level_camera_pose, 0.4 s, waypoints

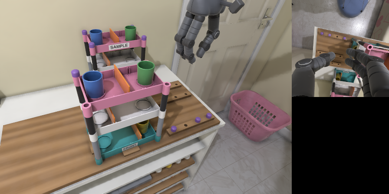R 159 231 474, -1 100 -2, -83 -2 -56, 27, tips 0 -26 176, 15 25 178, -15 24 178. Base. Camera 577, 4 66 75, 100 -6 0
R540558369499600498417498444027t500500500i500500500m500500500 B500500500

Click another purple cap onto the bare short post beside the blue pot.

R559574372501600499414500450028
